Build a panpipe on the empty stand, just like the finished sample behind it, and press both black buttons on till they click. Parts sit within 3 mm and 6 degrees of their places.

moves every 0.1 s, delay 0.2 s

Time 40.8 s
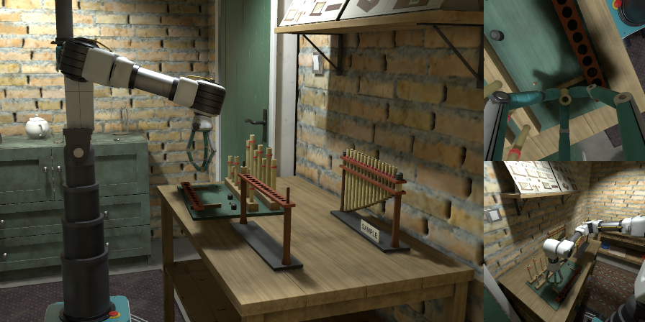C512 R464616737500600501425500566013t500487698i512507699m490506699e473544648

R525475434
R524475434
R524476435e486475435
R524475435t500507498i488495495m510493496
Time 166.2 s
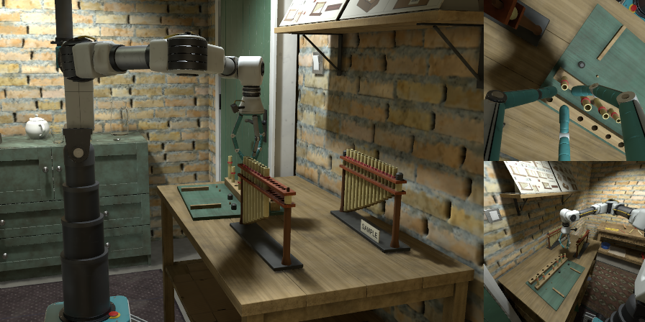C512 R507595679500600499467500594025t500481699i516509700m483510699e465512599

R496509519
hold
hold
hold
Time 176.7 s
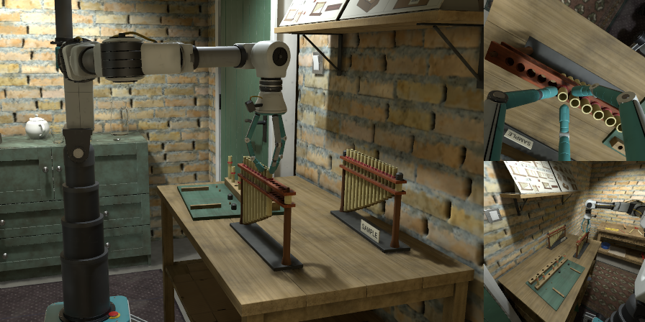C512 R518583593500600501468499595024t500482699i516509700m484509699e431514563

R488493557e514491510
R486502566
R486507571
R485509573
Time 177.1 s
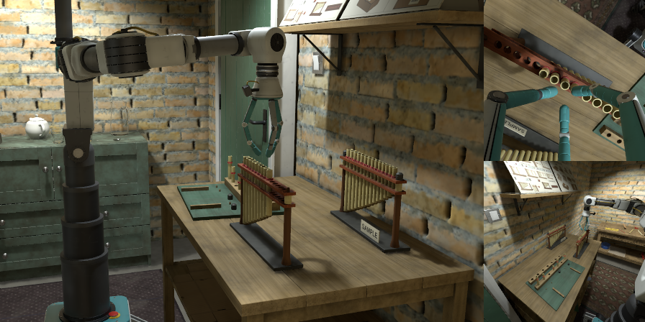C512 R516575606500600501468499595025t500482699i516509700m484509699e433511565

R485510574
R484511574e527494524
R484512574
R484513573
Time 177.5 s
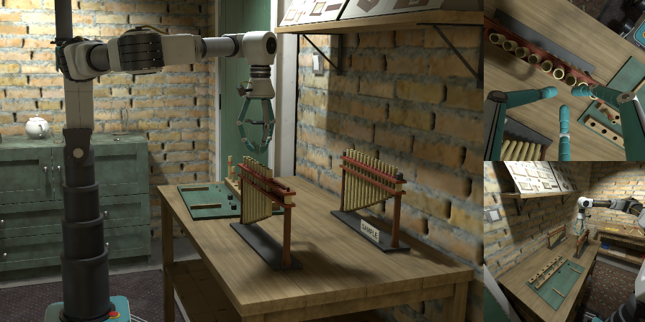C512 R512577629500600500468500595025t500482699i516509700m484509699e441510571

R484514573
R484515573
R485515573
R485515573e531500543
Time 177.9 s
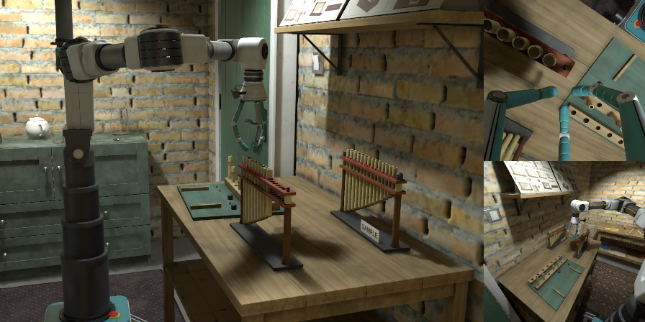C512 R508581653500600500468500595025t500482699i516509700m484509699e451509581

R485515573e530498547
R485515574
R484516573
R484515573
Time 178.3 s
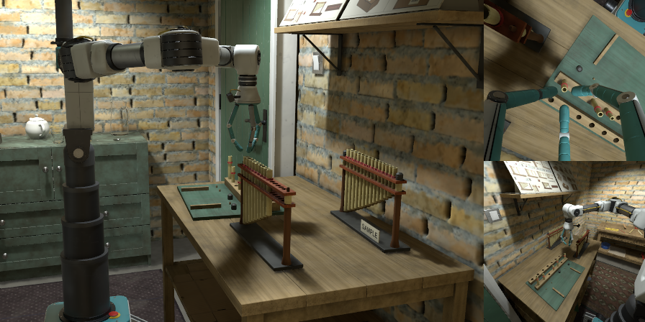C512 R504586676500600500468500595025t500482699i516509700m484509699e462509595

R484515573
R485515573e519503560
R485515573
R485515573
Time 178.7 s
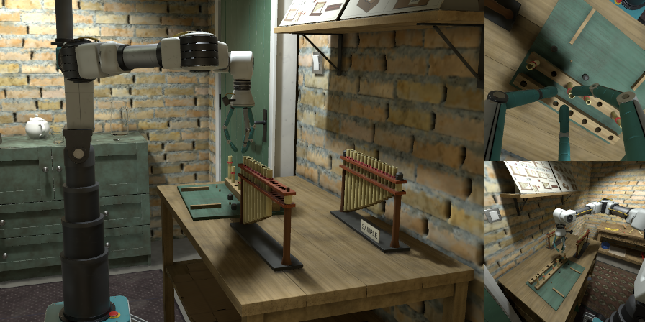C512 R499591700499600500468500595025t500482699i516509700m484509699e471510613

R484516573
R484516573
R485515573500500499500e501506567
R485515572
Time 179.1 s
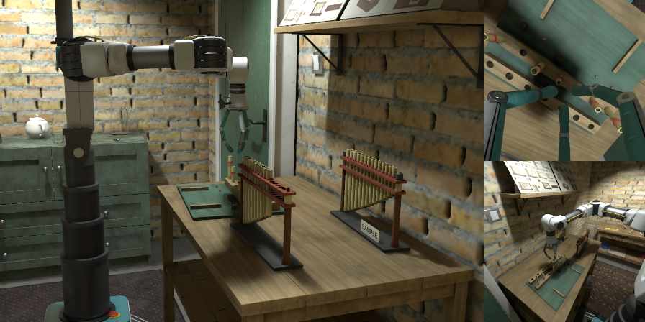C512 R496595721499600500468500595025t500482699i516509700m484509699e476513635

R486513568
R486513562
R489510548
R492507535
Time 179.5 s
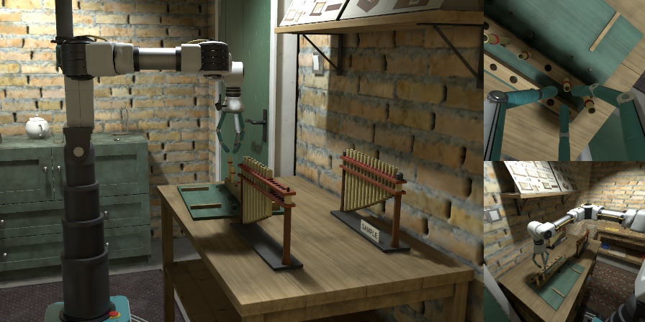C512 R491600747500600499468500595025t500482699i516509700m484509699e476516658

R495504520
hold
hold
hold
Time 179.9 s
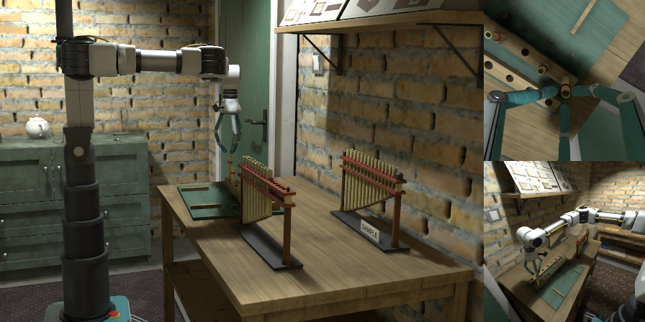C512 R489603760500600500468500595025t500482699i516509700m484509699e474518670

hold
R499507500
R499513500
R499518500
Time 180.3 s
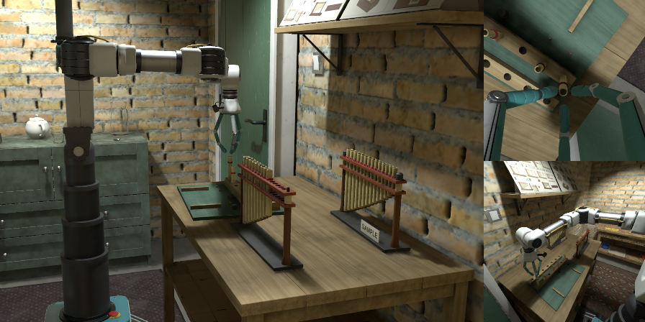C512 R489603761500600500468500595025t500482699i516509700m484509699e474519671

R499518501
R499517500
R499515500
R499510500
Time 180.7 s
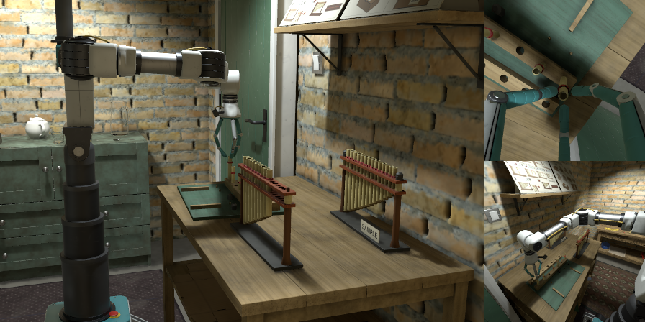C512 R489608761500600500468500595025t500482699i516509700m484509699e473521671

hold
hold
Rt500503500i498498500m502499500
Rt500505500i496497500m504498500
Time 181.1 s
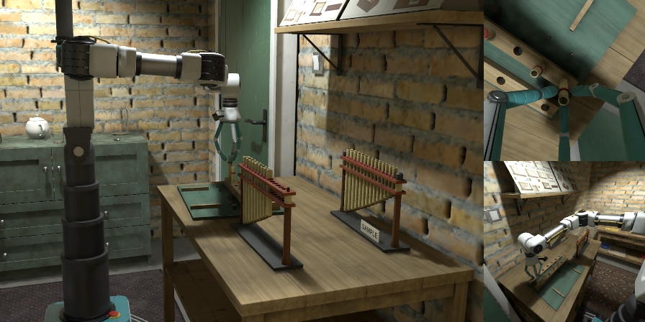C512 R489611761500600500468500595025t500482699i516509700m484509699e473523671

R499501501t500505500i496497500
Rt500505500i495498500m504498500
Rt500505500i495498500m504498500
Rt500505500i495498500m504498500
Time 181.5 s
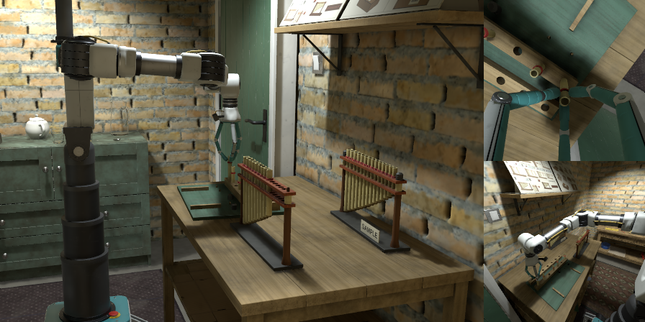C512 R489611761500600500468500595015t500487699i512507700m487507699e473523671

Rt500503499i496497498m504497499
Rt500506497i491494495m509494496
Rt500509496i487492494m513492494
Ri488493495m512494495
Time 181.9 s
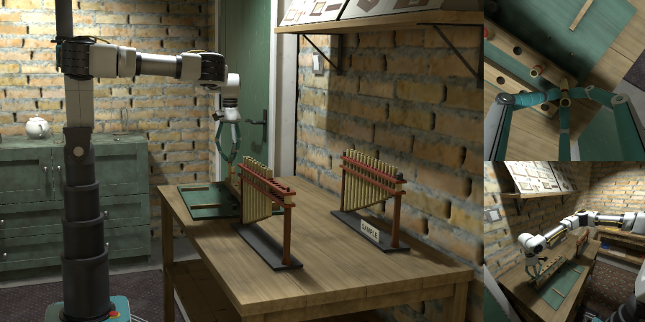C512 R489611761500600500468500595012t500489700i510506700m488507700e473523671

hold
hold
hold
hold
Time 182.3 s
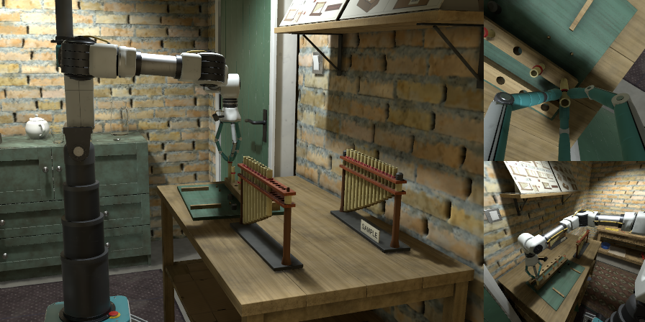C512 R489611761500600500468500595010t500490699i510506699m489506699e473524671

R499501500
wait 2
R499492500
R499481500
R499466500
R499455500e502473498
R499449497e502469495
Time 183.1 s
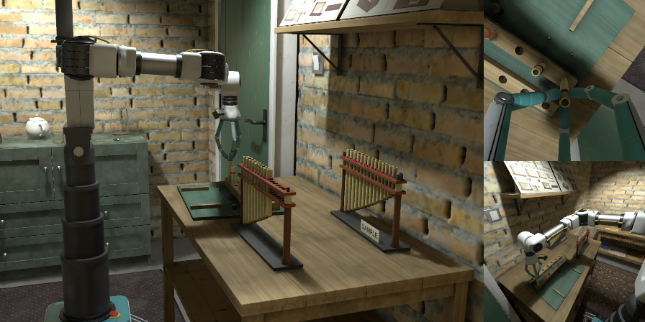C512 R489608761500600500468500595010t500490699i510506699m489506699e473522671

R500447492e502466489
R503454479
R506462465
R509472450
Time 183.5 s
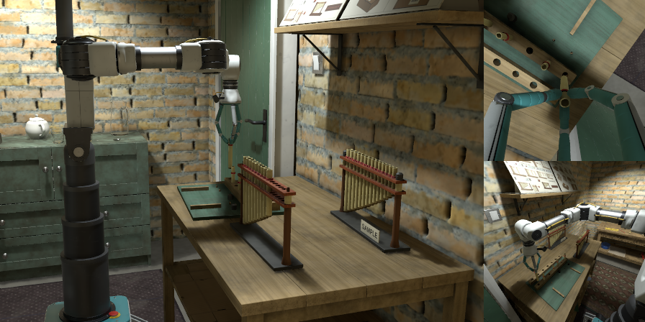C512 R489592759500600501468500595010t500490699i510506699m489506699e474514669

R511477440
R511480434e503486437
R511481432e500488437
R512481431e496487436
